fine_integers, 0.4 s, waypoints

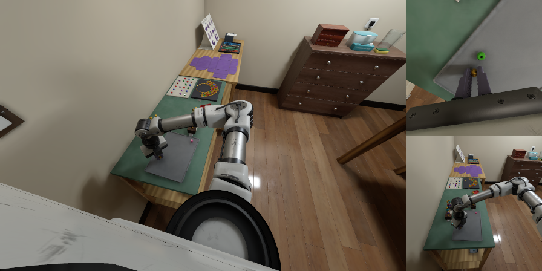R 526 331 32, 0 0 -100, 81 -59 0, 13. Base. Camera 243 19 661, 60 16 -79, 25 -97 0
52634,33099,3177,27979,14246,56,1256,0,0,0

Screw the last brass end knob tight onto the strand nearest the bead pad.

57173,31176,8294,23047,21361,20,961,-16,7,0
